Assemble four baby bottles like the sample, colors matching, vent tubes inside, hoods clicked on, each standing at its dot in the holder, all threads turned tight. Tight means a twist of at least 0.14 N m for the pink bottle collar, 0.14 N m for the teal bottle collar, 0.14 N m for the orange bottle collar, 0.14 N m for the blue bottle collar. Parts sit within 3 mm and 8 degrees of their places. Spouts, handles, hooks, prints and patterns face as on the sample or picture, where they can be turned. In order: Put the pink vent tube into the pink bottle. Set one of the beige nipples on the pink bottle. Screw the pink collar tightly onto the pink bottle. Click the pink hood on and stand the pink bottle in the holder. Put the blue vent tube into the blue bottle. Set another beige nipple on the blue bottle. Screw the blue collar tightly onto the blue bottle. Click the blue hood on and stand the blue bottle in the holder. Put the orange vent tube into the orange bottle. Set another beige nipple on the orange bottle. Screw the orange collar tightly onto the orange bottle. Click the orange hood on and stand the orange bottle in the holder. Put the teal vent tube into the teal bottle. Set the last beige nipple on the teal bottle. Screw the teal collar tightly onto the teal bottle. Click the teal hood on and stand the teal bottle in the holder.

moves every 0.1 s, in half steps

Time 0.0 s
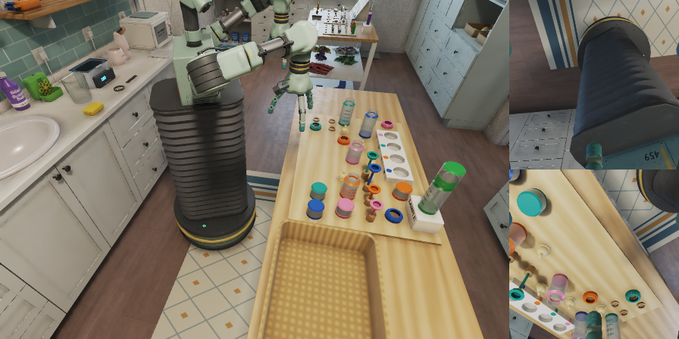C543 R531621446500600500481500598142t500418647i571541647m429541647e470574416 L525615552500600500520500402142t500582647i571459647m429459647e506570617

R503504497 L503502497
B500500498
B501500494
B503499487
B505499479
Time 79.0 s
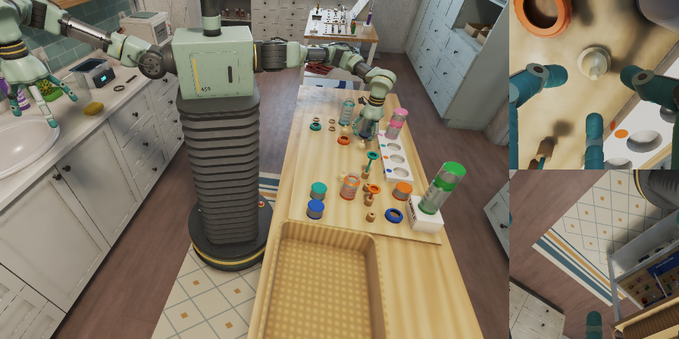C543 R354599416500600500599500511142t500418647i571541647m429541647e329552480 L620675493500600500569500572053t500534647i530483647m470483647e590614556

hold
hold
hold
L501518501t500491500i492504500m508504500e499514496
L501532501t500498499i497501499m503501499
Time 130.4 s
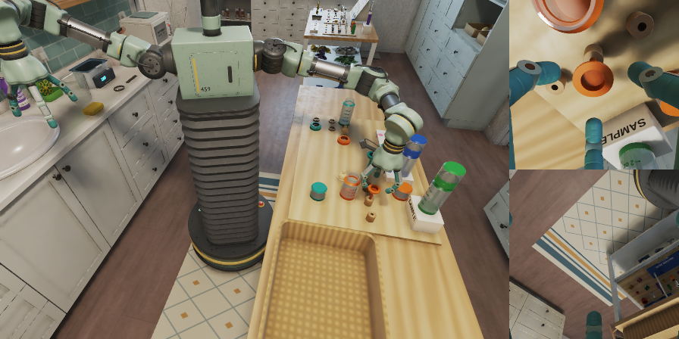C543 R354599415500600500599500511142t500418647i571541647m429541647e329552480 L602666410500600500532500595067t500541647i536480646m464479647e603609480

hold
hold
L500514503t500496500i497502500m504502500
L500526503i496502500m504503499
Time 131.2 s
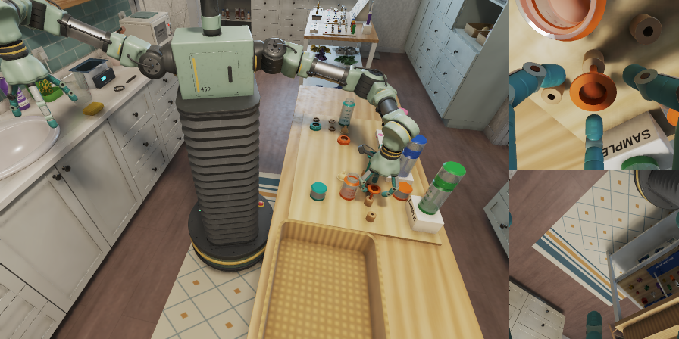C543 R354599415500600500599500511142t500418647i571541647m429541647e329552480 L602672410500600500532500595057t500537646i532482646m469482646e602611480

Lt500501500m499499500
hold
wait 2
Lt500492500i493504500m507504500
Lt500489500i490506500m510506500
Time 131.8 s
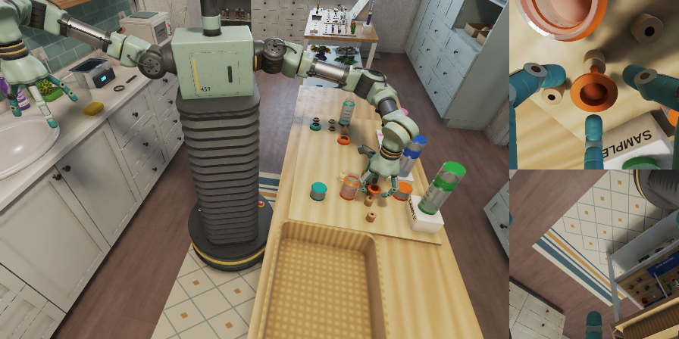C543 R354599415500600500599500511142t500418647i571541647m429541647e329552480 L602672409500600500532500595053t500534646i530483646m470482646e602612480

Lt500489500i490506500m510506500
Lt500499500i499501500m501501500
Lt500496499i495503498m505503498
hold
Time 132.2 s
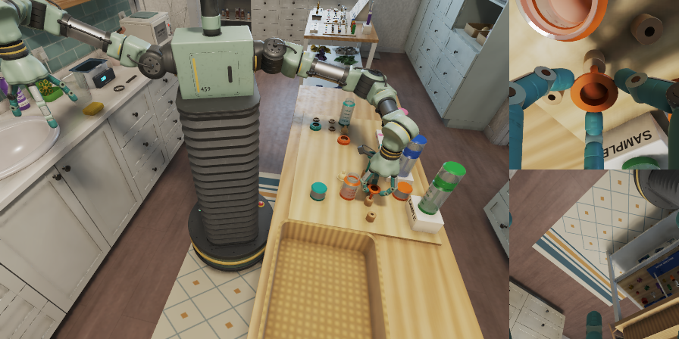C543 R354599415500600500599500511142t500418647i571541647m429541647e329552480 L602672409500600500532500595041t500529646i524486646m475486646e602612480

hold
hold
L500484503
L500456503
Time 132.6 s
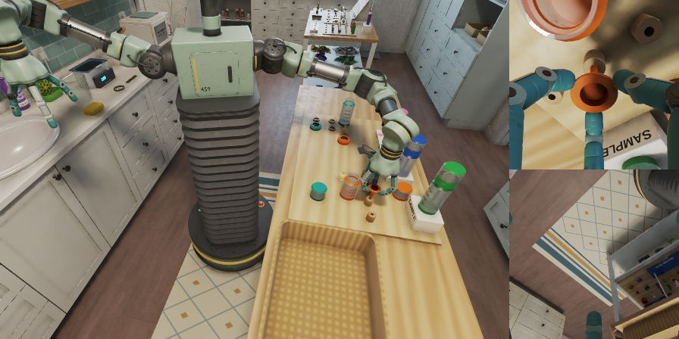C543 R354599415500600500599500511142t500418647i571541647m429541647e329552480 L602672410500600500532500595038t500527646i524486646m476486646e602611480

L500420503499502499500
L497392503500506500500
L489376508500508500500
L476372518500508500500
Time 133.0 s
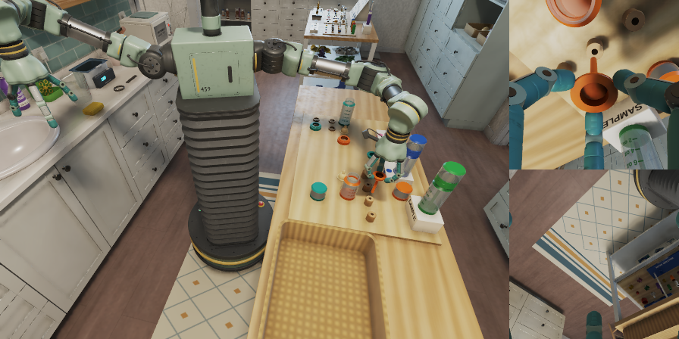C543 R354599415500600500599500511142t500418647i571541647m429541647e329552480 L601654410500600500535500594038t500527646i523486646m476486646e603605480

L453392535500508500500
L427424552500508500500
L420468559500508500500
L429506550
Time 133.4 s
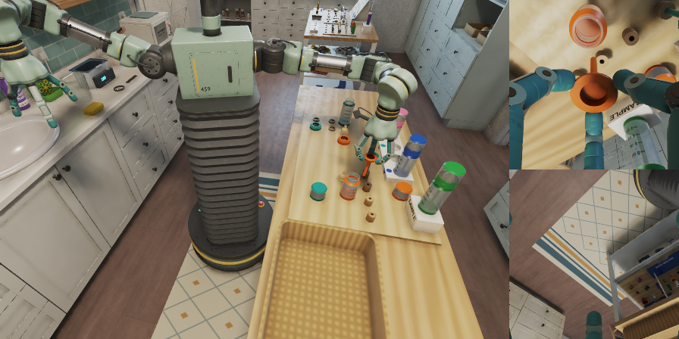C543 R354599415500600500599500511142t500418647i571541647m429541647e329552480 L591642417500600499539500592038t500527646i523486646m476486646e605600484

L453524535501504501500
L474522520
hold
hold
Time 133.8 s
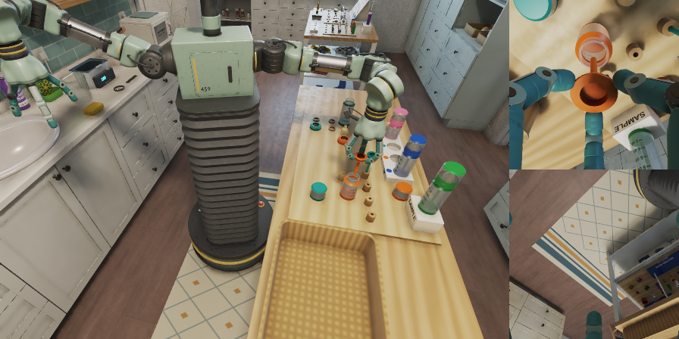C543 R354599415500600500599500511142t500418647i571541647m429541647e329552480 L586645420500600500540500592038t500527646i523486646m476486646e605601486

hold
L499522501
L499546501
L499574501
L500588503
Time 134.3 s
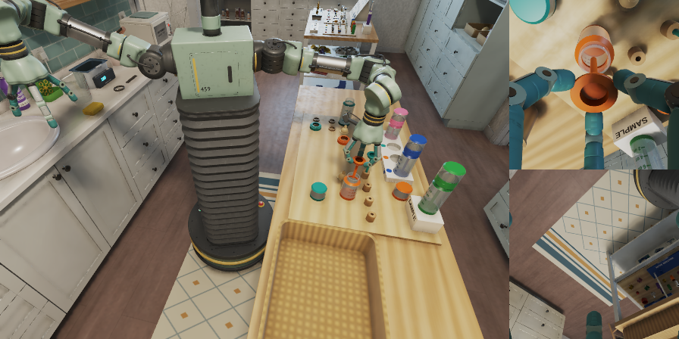C543 R354599415500600500599500511142t500418647i571541647m429541647e329552480 L586649420500600500540500592038t500527646i523486646m476486646e605603487

L500588503
L500578503
L499560501
L499544501
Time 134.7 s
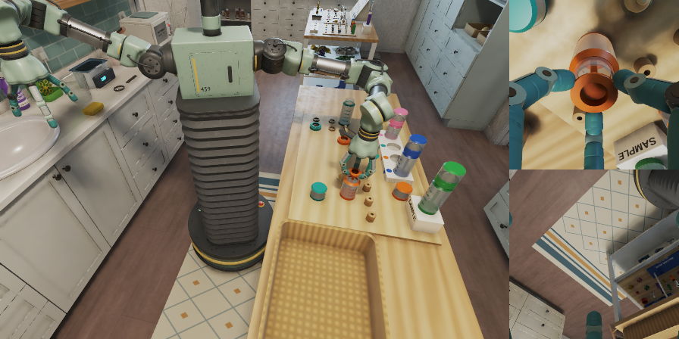C543 R354599415500600500599500511142t500418647i571541647m429541647e329552480 L586664420500600500540500592038t500527646i523486646m476486646e605607488

L500526503
hold
hold
hold
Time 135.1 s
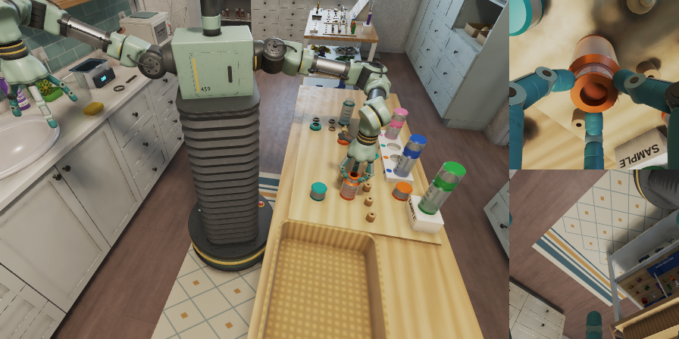C543 R354599415500600500599500511142t500418647i571541647m429541647e329552480 L586667420500600500540500592038t500527646i523486646m476486646e605608488

Li497502499m503502499
L499500501t500499500i499501500m501501500
L499498501t500501500i501500500m499500500
L500494500t500502500i502499500m498499500
L501486501t500504500i503498500m497498500
L500474506t500505500i504498500m496498500
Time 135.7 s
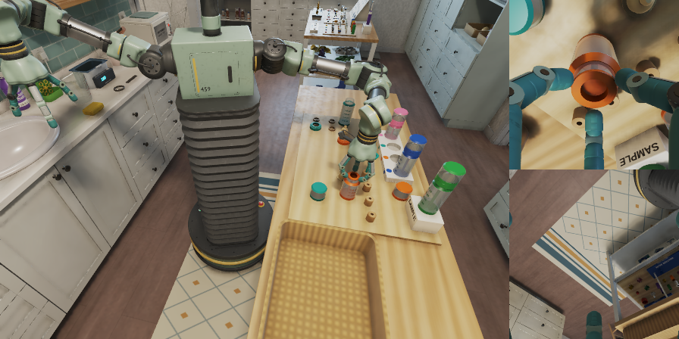C543 R354599415500600500599500511142t500418647i571541647m429541647e329552480 L586665420500600500540500592044t500530646i526485646m474485646e605608488

L501468527500502500500m497498500
L501472552t500503500i503498500m497498500
L502488585500506500500
L503510606500508500500
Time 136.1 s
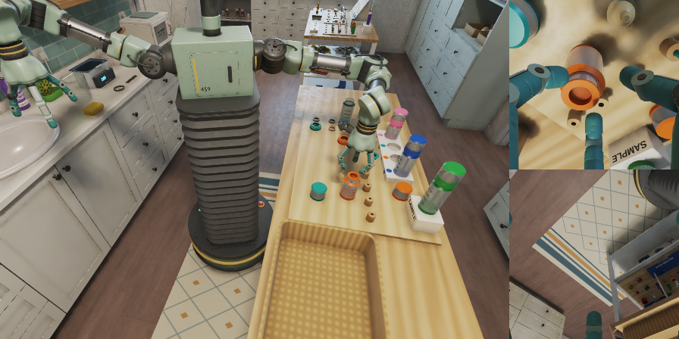C543 R354599415500600500599500511142t500418647i571541647m429541647e329552480 L586661429500600500542500591051t500534646i529483646m471483646e606604494

L503544603500510500500
L502572588500510500500
L499584557500510500500
L500578531
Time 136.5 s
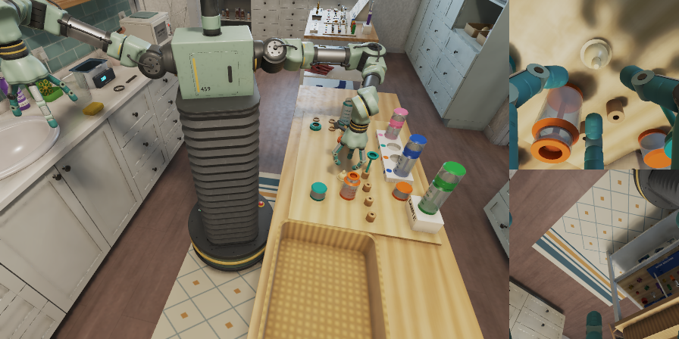C543 R354599416500600500599500511142t500418647i571541647m429541647e329552480 L587672442500600500547500588052t500534646i529483646m471483646e607598507

L498552513
L500528506500502500500
L500510503
hold
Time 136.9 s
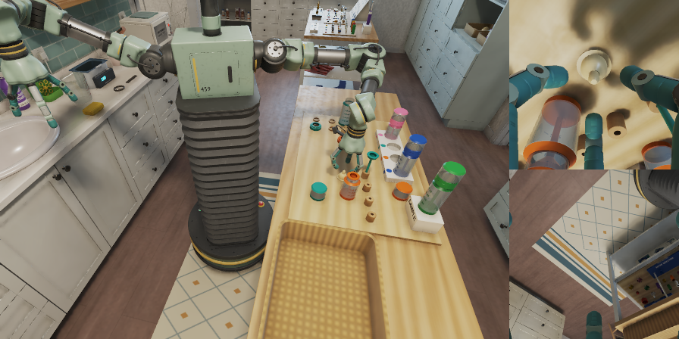C543 R354599415500600500599500511142t500418647i571541647m429541647e329552480 L586677443500600500548500588052t500534647i529483646m471483646e607599507

hold
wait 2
L501516501t500496500i497502500m503502500
L501530501t500489500i491506500m509506500
L500542503t500497499i497502499m503502499
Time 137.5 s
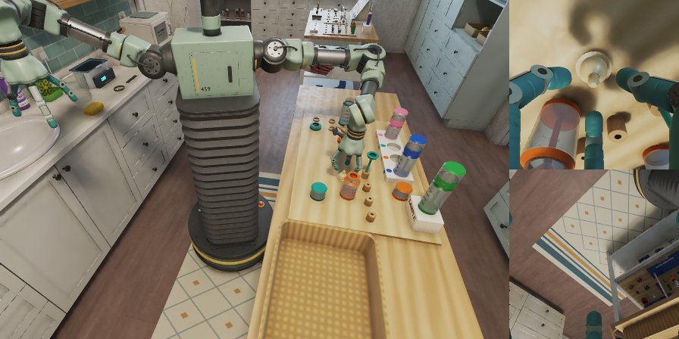C543 R354599415500600500599500511142t500418647i571541647m429541647e329552480 L587679443500600500548500588041t500528647i525486646m475486646e607600507

L500540503t500498500i499501500m501501500
L500528503t500496500i496502500m503502500
L500516503t500496501i497501501m503501501
Lt500496501
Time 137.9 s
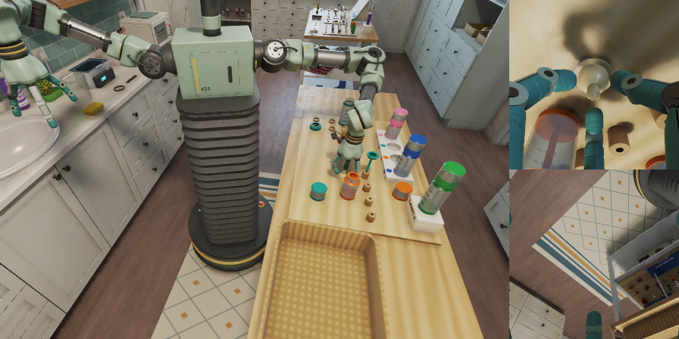C543 R354599415500600500599500511142t500418647i571541647m429541647e329552480 L587684443500600500548500588035t500525647i522487646m477487646e607601506

Lt500499500m501500500
Lt500496498i495503498m504503498
Lt500499500i498501500m502502500
Lt500491500i491505500m509505500
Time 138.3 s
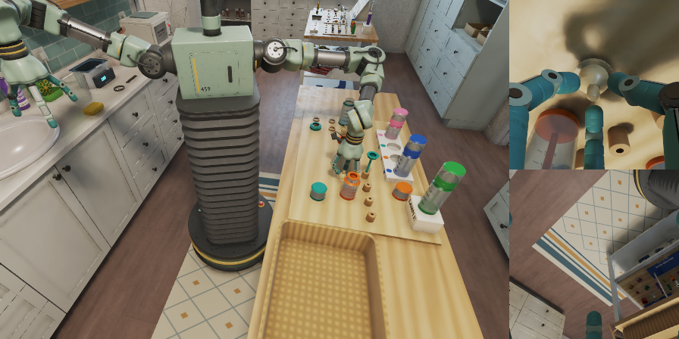C543 R354599415500600500599500511142t500418647i571541647m429541647e329552480 L587684443500600500548500588029t500522646i519489646m480489646e607602506

Lt500490501i492505501m508505501
Lt500490500i491506500m510505500
Lt500497498i496503498m504502498
Lt500498500i497502500m502501500
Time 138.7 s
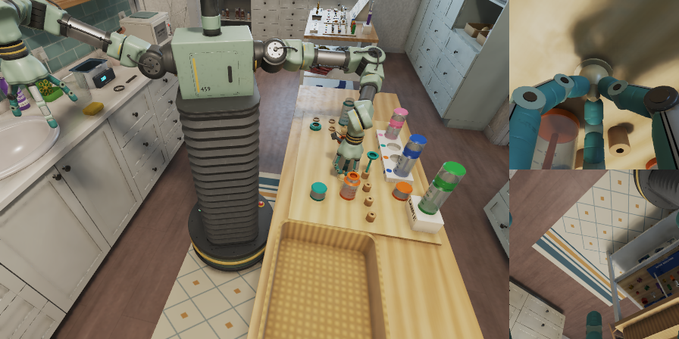C543 R354599415500600500599500511142t500418647i571541647m429541647e329552480 L587684443500600500548500588011t500513646i512494646m488493646e607602506

Lt500497499i497501499m502501499
Lt500494498i493504497m506504497
Lt500492496i490505494m510506495
hold
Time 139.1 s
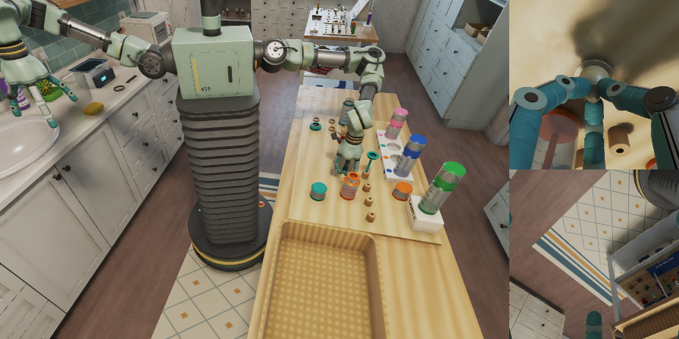C543 R354599415500600500599500511142t500418647i571541647m429541647e329552480 L587684443500600500548500588007t500511646i510494646m489494646e607602506

hold
L500500500
L500498500
L500480500i492505496
L500452503
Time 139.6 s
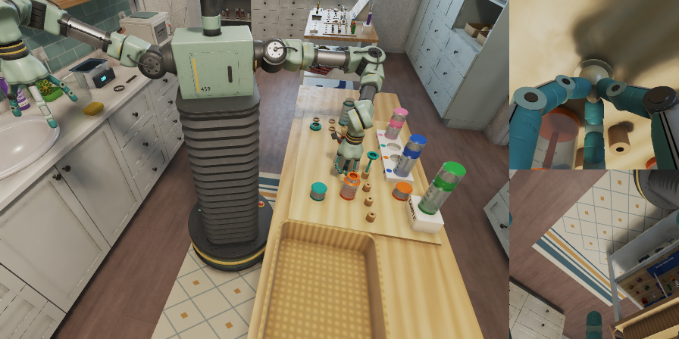C543 R354599415500600500599500511142t500418647i571541647m429541647e329552480 L587683443500600500548500588007t500511646i510494646m489494646e607601506

L500416500500502500500
L499388499500504500500
L499374484500508500500
L498372463500508500500t500495498i493504496m508504496
